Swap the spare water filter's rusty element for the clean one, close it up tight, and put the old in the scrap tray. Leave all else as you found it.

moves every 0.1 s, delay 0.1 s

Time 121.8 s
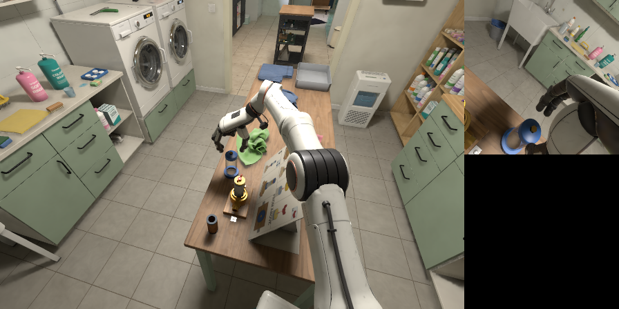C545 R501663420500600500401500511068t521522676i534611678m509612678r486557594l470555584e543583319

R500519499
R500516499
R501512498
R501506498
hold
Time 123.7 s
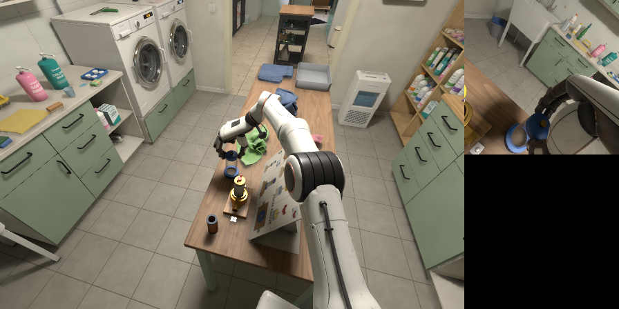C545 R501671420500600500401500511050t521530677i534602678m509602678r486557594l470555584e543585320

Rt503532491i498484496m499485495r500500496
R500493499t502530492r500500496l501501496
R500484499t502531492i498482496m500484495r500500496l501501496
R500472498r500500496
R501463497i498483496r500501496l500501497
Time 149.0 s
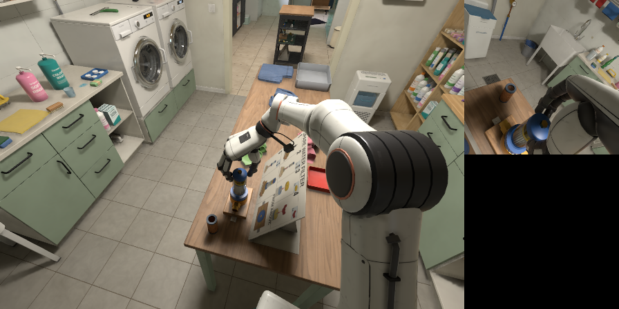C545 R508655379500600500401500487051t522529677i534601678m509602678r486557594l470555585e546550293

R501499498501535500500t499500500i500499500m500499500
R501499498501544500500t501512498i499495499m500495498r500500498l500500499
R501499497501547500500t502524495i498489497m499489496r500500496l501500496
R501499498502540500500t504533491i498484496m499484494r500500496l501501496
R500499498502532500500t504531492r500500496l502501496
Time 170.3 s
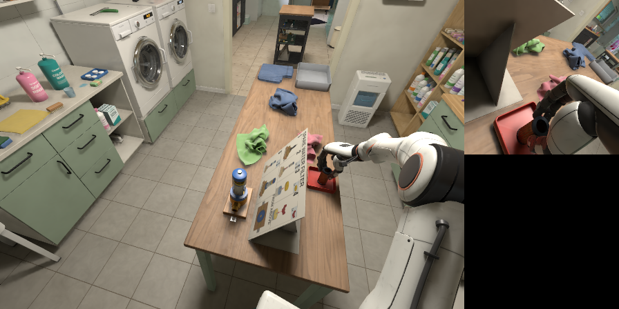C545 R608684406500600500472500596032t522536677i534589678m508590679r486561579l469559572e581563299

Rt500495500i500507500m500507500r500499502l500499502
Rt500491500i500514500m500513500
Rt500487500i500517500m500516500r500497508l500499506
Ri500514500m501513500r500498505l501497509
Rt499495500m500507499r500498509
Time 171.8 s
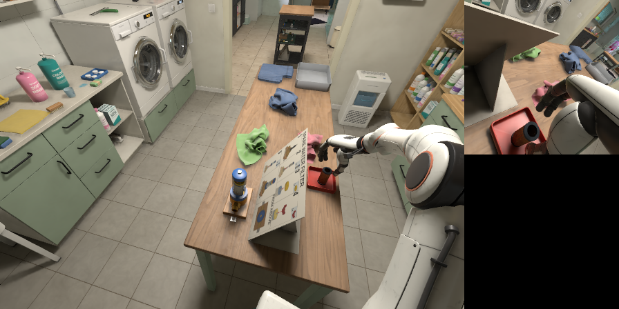C545 R608671406500600501472500596066t521522677i534610678m508610678r486557594l469555585e579558294

R508455483
R509461482
R508468482
R507473484
R506479487
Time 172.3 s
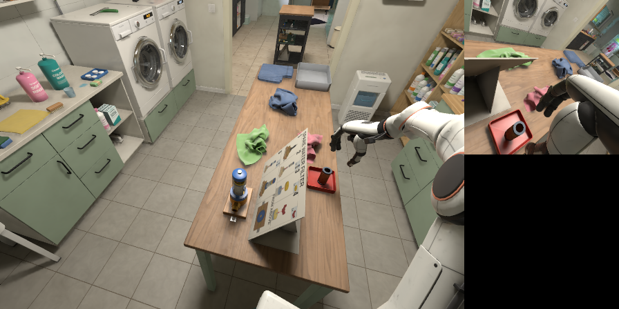C545 R612647397500600501472499596066t521522677i534610678m508610678r486557594l469555585e575547282

R505484490
R502491494
hold
hold
hold
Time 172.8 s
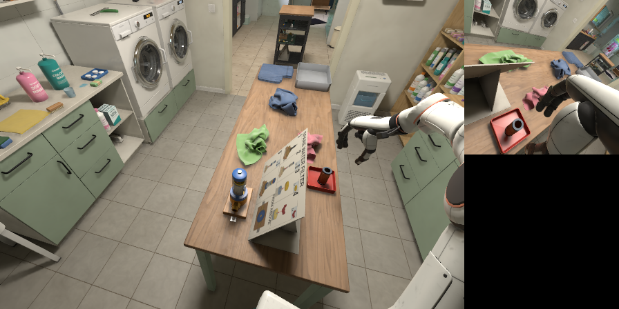C545 R614641394500600500472500596066t521522677i534610678m508610678r486557594l469555585e575546280

hold
hold
hold
hold
hold
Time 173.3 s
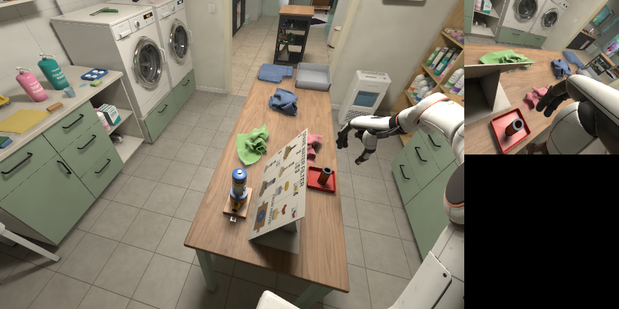C545 R614641394500600500472500596066t521522677i534610678m508610678r486557594l469555585e575546280

hold
hold
hold
hold
hold
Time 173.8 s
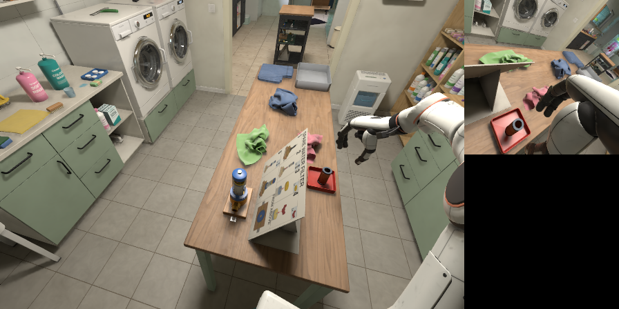C545 R614641394500600500472500596066t521522677i534610678m508610678r486557594l469555585e575546280

done
